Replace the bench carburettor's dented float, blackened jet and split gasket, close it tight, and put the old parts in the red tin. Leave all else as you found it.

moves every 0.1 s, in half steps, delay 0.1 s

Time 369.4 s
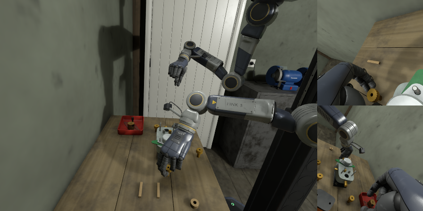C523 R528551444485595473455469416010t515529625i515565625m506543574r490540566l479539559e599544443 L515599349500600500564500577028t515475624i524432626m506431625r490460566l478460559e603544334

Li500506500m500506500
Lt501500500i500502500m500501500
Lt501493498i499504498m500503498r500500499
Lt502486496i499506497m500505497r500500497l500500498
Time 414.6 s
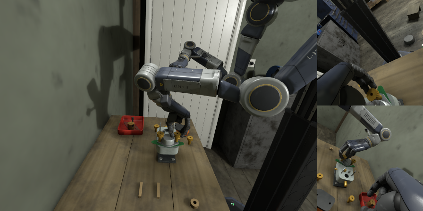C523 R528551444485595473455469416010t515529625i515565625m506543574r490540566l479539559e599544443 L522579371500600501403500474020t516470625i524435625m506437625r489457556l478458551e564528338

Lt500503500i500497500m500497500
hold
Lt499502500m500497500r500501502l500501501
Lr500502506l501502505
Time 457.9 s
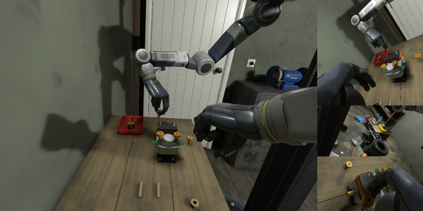C523 R506572403500600500574500433017t515531624i523563625m506564625r490542556l478541551e555522443 L532551319484595526550531419032t515477624i524430626m507430625r490460566l479461560e614541309

R508466451500430500500
R507488467500452500500
R505510484500474498500
R502524496498490500500
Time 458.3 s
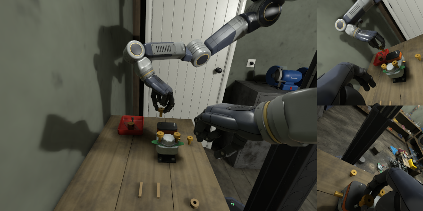C523 R508565392500600501598500480017t515531624i523563625m506564625r490543556l478542551e546512431 L532551319484595526550531419032t515477624i524430626m507430625r490460566l479461560e615541310

R502524502
R504512504500500500500
Rt500515495
hold
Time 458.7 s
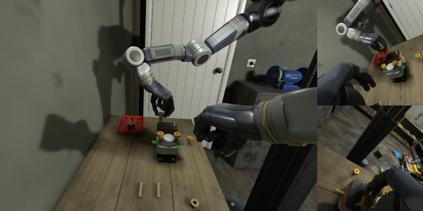C523 R508569391500600500599500484017t515531624i523563625m506564625r490543556l478542551e545511428 L532551319484595526550531419032t515477624i524430626m507430625r490460566l479461560e615541310

hold
R502506502
R502512504
R502514504
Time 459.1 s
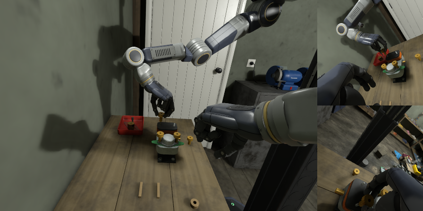C523 R508570391500600500599500484017t514531624i523563625m506564625r490543556l478542551e545511428 L532551319484595526550531419032t515477624i524430626m507430625r490460566l479461560e615541310

R502512504
R502506502
hold
hold
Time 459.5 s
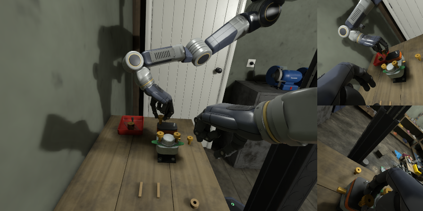C523 R508573391500600500599500484017t514531624i523563625m506564625r490543556l478542551e545511427 L532551319484595526550531419032t515477624i524430626m507430625r490460566l479461560e615541310

R504502502
R504508502500504500500
R502506502500524500500
R502500502500548500500
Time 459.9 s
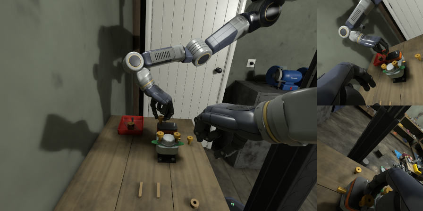C523 R508574391500600500599500483017t514531624i523563625m506564625r490543556l478542551e545511427 L532551319484595526550531419032t515477624i524430626m507430625r490460566l479461560e615541310

R502500502498574502500
R502500502498596502500
R502500502500606500500e571570554
R502500502500608500500
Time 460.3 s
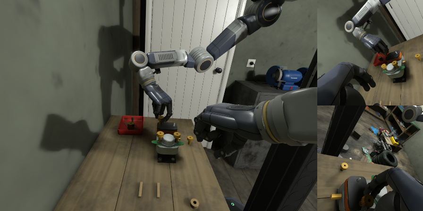C523 R508574392500600500577500436017t514531624i523563625m506563625r490543556l478542551e553521437 L532551319484595526550531419032t515477624i524430626m507430625r490460566l479461560e614541310

R504500502500606500500
R504500500500606500500t502515496
R502500500500608500500
R502500500500608502500
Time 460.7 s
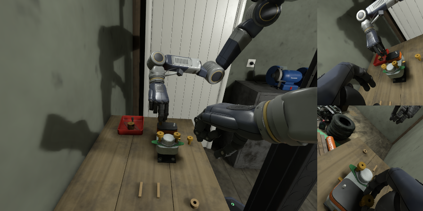C523 R508574391500600500507500400017t514531624i523563625m506563625r490543556l478542551e573536442 L532551319484595526550531419032t515477624i524430626m507430625r490460566l479461560e614541309

R502500502500606502500
R504500500500606500500
R502500500500604500500
R502498500500602500500e544508474
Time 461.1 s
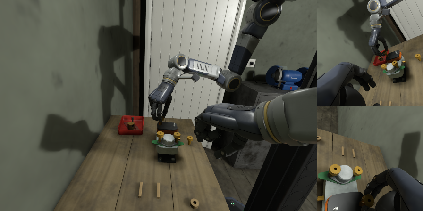C523 R508574391500600500432500426017t514531624i523563625m506563625r490543556l478542551e593543439 L532551319484595526550531419032t515477624i524430626m507430625r490460566l479461560e614541309

R502498500500600500500e524504470
R502500500500598500500e503500468
R502500500500602500500
R502500500500606500500
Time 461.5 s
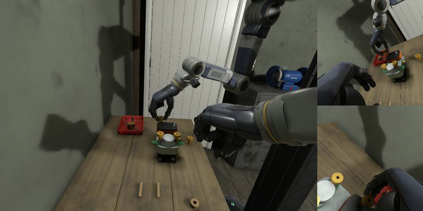C523 R508574391500600500400500493017t514531624i523563625m506563625r490543556l478542551e599544433 L532551319484595526550531419032t515477624i524430626m507430625r490460566l479461560e614541309

R502500500500606500500
R502500500502608500500
R502500500502608500500
R500500500500606498500t503514496i499492498
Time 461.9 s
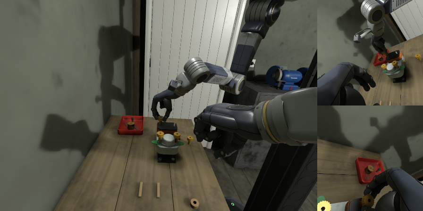C523 R508574391500600500425500566017t514531624i523563625m506564625r490543556l478542551e588541423 L532551319484595526550531419032t515477624i524430626m507430625r490460566l479461560e614541309

R502498502500576498500t501506498i500496499m500497499
R502498502500536498500t500499500i500501500m500501500
Rt500498500i500502500m500502500
Rt500497500i499503500m500502500
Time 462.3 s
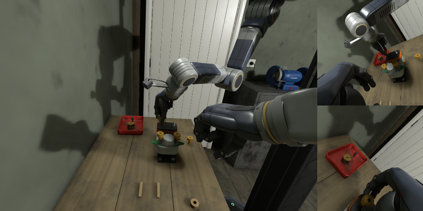C523 R508574391500600500471500596019t514530624i524563625m506565625r490543556l478542551e578534412 L532551319484595526550531419032t515477624i524430626m507430625r490460566l479461560e614541309

R502500502500500500500t500497500i500503500m500503500
Rm500502500
Ri500501500m500501500
R502498502500468500500t501498500r500498504l500499503
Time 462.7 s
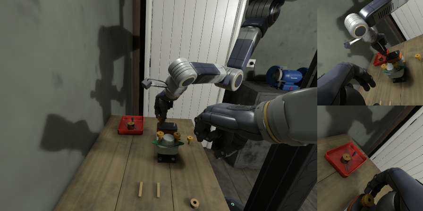C523 R508574391500600500472500596025t514527624i524567625m506568625r490543556l478542551e577534412 L532551319484595526550531419032t515477624i524430626m507430625r490460566l479461560e615541309

R502498504500424500500i500501500r500499504
R504500506500400500500m500501500r500499503
R504498504500394500500r500500502l500500502
R504498502500394500500r500500502l501498503
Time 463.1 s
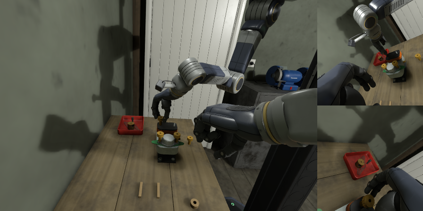C523 R508574391500600500431500573028t514525624i524568625m506568625r490542559l478541553e586540421 L532551319484595526550531419032t515477624i524430626m507430625r490460566l479461560e614541309

R502498502500394500500l501498503
R502500502500396500500r500500502l500500503
R500500504500400502500r500500502l500500503
R500498504498400502500l500500502e506502528
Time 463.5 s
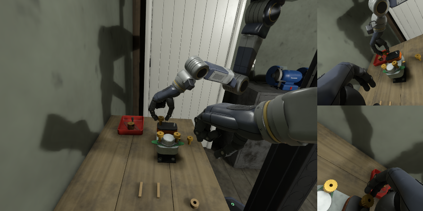C523 R508574391501600501400501502028t514525624i524568625m506569625r490542562l478539557e598544432 L532551319484595526550531419032t515477624i524430626m507430625r490460566l479461560e614541309

R500498504498400500500r500500502e478498530
R500500504500398500500r500500502l501500501
R502502502500394500500
R500500502500392498500r500499501
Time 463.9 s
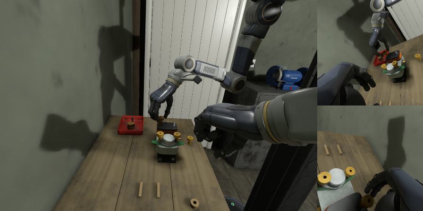C523 R508574391500600501426500433028t514525624i524568625m506569625r490542564l478539559e595543437 L532551319484595526550531419032t515477624i524430626m507430625r490460566l479461560e614541309

R500498502500392498500r500499501
R502498502500392498500
R502498504500392500500r500499501
R502498502500392500500
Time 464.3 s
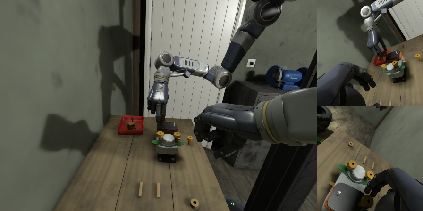C523 R508574391500600500498500400028t514525624i524568625m506569625r490541565l479539559e576537440 L532551319484595526550531419032t515477624i524430626m507430625r490460566l479461560e614541309

R502498502500394500500
R502498500500394500500
R502498500500394500500
R502496500500404500500t501504500i500496500m500495500
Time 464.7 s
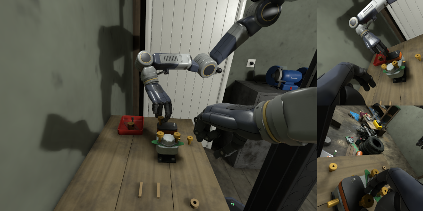C523 R508574391500600500571500429028t514525624i524568625m506569625r490540566l479539559e556524437 L532551319484595526550531419032t515477624i524430626m507430625r490460566l479461560e614541309

R502496502500424500500
R502498502500448500500i500496500
R502500502500474500500t500503500i500495500m500495500
R502500504500502500500t500500501i499500500
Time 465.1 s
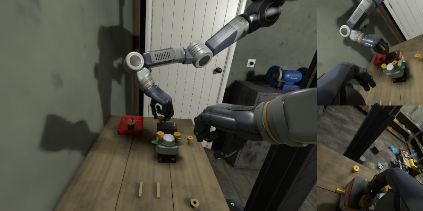C523 R508574391500600500598500480021t515528624i524565625m506565625r490540566l479539559e546512427 L532551319484595526550531419032t515477624i524430626m507430625r490460566l479461560e615541310

R502500504500530500500t500503499i499498499m500499499r500500499
R502500504500558500500t501508497i499496498m500498498r500500497l500500498
R502500504500586500500t501511497i500495499m500497498e541554555
R502500504500602500500t502511497i500495499m500495498r500500497l501500497
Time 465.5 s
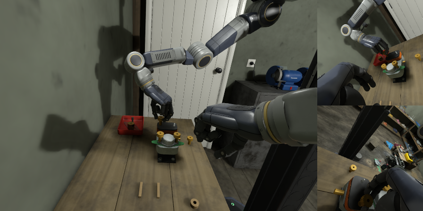C523 R508574391500600500592500462020t514529624i523564625m506564625r490540565l479539559e548516431 L532551319484595526550531419032t515477624i524430626m507430625r490460566l479461560e615541309

R504498504500606502500t503512497i499494498m500494498r500500497
R506498502500608502500t503513497i499493498r500500497l501500498
R504498502498608500500t504514496i498492498m499493498r500500497l500500498
R504498502498608500500t504515496r500500497l500500498
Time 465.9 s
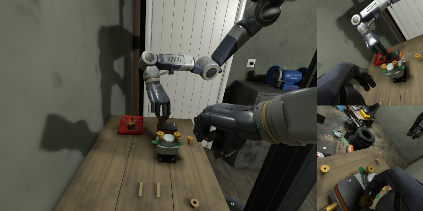C523 R508574391500600501538501408018t514530624i524564625m506563625r490540561l479539556e565531440 L532551319484595526550531419032t515477624i524430626m507430625r490460566l479461560e615541310

R506500502500608500500t504516496i499491498m500493498l500500498
R506500500500608500500m500493497r500501497l500501498
R506500500500606502500
R506500500500606502500
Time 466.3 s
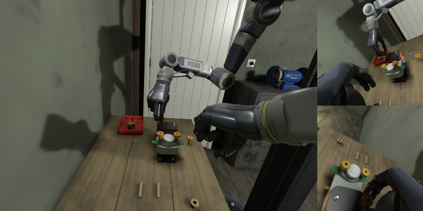C523 R508574392501600500459500409017t514531624i524564625m506562625r491540558l479540553e586541439 L532551319484595526550531419032t515477624i524430626m507430625r490460566l479461560e614541309

R506498498500604500500t505515495i498491497r499501499l500501499
R504498498500602500500e536506475
R504500498500598502500e517502466
R504500496502598502500r500502499l500501499e495498464
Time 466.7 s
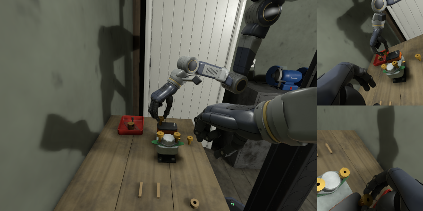C523 R508574392501600499406501465017t514531624i524564625m506562625r490541557l478541552e599544435 L532551319484595526550531419032t515477624i524430626m507430625r490460566l479461560e614541309

R504498496502602500500
R502498496502606500500
R500500496502606500500
R500498496502606502500
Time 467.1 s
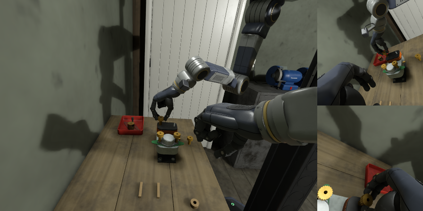C523 R508574392501600499408501539017t515530624i524564625m506561624r490543556l478542551e594543427 L532551319484595526550531419032t515477624i524430626m507430625r490460566l479461560e614541309

R500498496502608502500
R500498498500598500500t503511497i499494498m500496499
R500498498500560500500t501503500i500498500m500499500
R500498498500522500500t500499500i500501500m500501500
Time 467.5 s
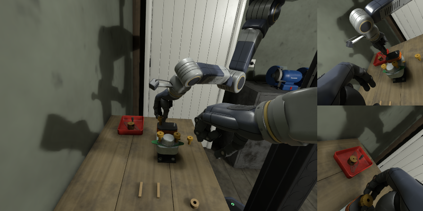C523 R508574391500600500462500593017t514530624i524563625m506561624r490543556l478542551e581536413 L532551319484595526550531419032t515477624i524430626m507430625r490460566l479461560e614541309

Rt501498500i500502500m500502500
R502498500500500498500t501497500i500504500m500503500
Rt501497500
Rm500502499
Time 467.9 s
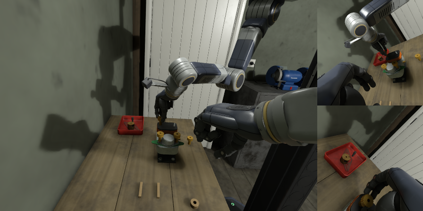C523 R508574391500600500472500596022t514527624i524566625m506564625r490543556l478542551e579534411 L532551319484595526550531419032t515477624i524430626m507430625r490460566l479461560e614541309

R502500500500490500500t500499500
R502500502500450500500
R502498504500412500500
R504498504500396502500
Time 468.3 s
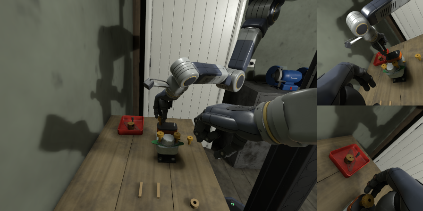C523 R508574391500600500457500590027t514525624i524568625m506567624r490543556l478542551e581536414 L532551319484595526550531419032t515477624i524430626m507430625r490460566l479461560e614541309

R504498504500394502500m500501501r500499502l500499501
R504500502500392500500r500498504l500498503
R502500502500394500500t501500500i499501500m501502501r500499503l501498506
R500498502500398502500r500499506l500499503
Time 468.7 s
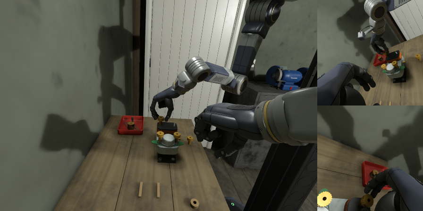C523 R508574391501600500405501532027t514525624i524568625m506567625r490542558l478541552e595543428 L532551319484595526550531419032t515477624i524430626m507430625r490460566l479461560e614541309

R500498504500402502500r500499505e518504527
R502500504500402500500r500500504l500500502e492500527
R502500504500402500500r500500502
R500500504500400500500r500500502e451492518
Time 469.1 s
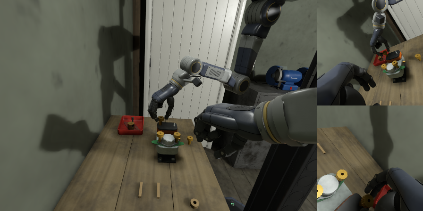C523 R508574391500600501409501459028t515525624i523569625m507568625r490540564l478540556e599544435 L532551319484595526550531419032t515477624i524430626m507430625r490460566l479461560e614541309

R500500502500396500500l500500502
R500500504500394500500
R500500502500392498500r500500501
R500500502500392498500l501499501
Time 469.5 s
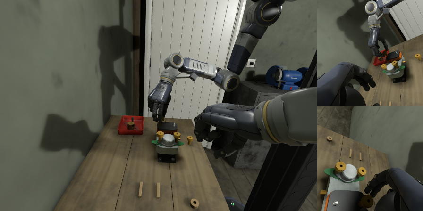C523 R508574391499600501463500407028t515525624i523569625m507568625r490540566l478540559e586541438 L532551319484595526550531419032t515477624i524430626m507430625r490460566l479461560e614541309

R502498502500392500500
R502498500500392500500
R502498500500392500500
R502498500500394500500
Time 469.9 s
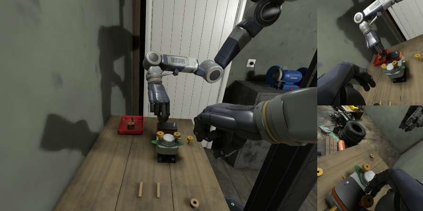C523 R508574391500600500543500410028t515525624i523569625m507568625r490540566l479539560e564530439 L532551319484595526550531419032t515477624i524430626m507430625r490460566l479461560e614541309

R502498500500394500500t500501500i500498500m500499500
R502498502500408500500t500504500i500495500m500495500
R502498502500430500500
R504498502500458500500t500504500i500495500m500495500
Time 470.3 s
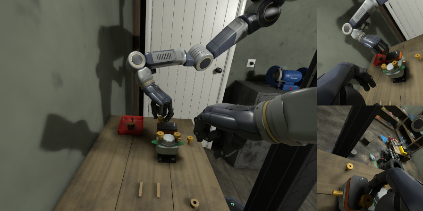C523 R508574391500600500594500465025t515526624i523567625m507567625r490540566l479539560e548515430 L532551319484595526550531419032t515477624i524430626m507430625r490460566l479461560e615541310

R502498502500482500500t500504500i500499500m500496500
R502500504500512500500t500504499i500497499m500498499
R502500504500540500500t501510497i499494498m500496498r500500497l500500498
R502500504500568500500t501514495i499491497m499494497l501500497
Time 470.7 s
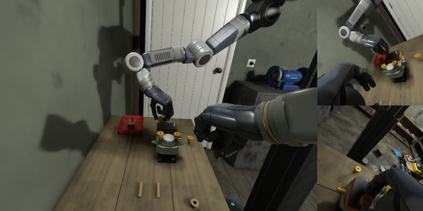C523 R508574391500600500598500479020t515529625i524565626m507563626r490540566l479539560e546512427 L532551319484595526550531419032t515477624i524430626m507430625r490460566l479461560e615541310

R504500504500590500500t502513496i499493498r500500497
R504498504498604502500i499492498r500500497l501501497
R504498504500608502500t503512497r500500497 L504498502
R504498502500608500500t503514496m500494498r500500497l500500498
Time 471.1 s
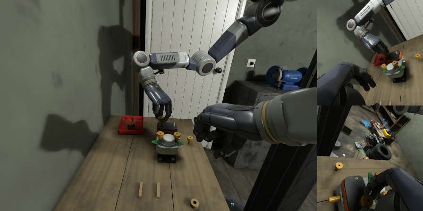C523 R508574391500600500567500426017t514530624i524563625m506563625r490540563l479539556e557525436 L532551319484595526550531419032t515477624i524430626m507430625r490460566l479461560e614541309

R504498502500606500500t504516496i498491498m500493498r500500497l500500498
R504500502500606500500l500500498
R504500502500606500500m500493497r500501497l500501498
R504500500500606500500i499491497l500501498
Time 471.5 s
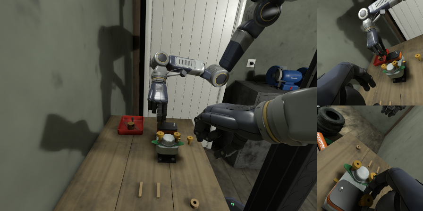C523 R508574391500600500492501400017t514530624i524563626m506563625r491540559l479540553e578538439 L532551319484595526550531419032t515477624i524430626m507430625r490460566l479461560e615541309

R504500500500606502500
R504500500500604502500t504515495r499501499l500501499
R504498498500600500500
R504498498500598500500e528502478
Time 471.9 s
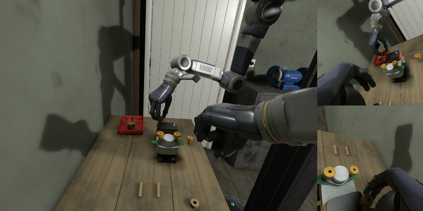C523 R508574392500600500423500436017t514531624i524564626m506563625r490541557l479541552e596544436 L532551319484595526550531419032t515477624i524430626m507430625r490460566l479461560e614541309

R502498498502596502500i498490497r500501499e513500467
R504500496502598502500
R502500496502602500500e466494457
R502498496500606500500
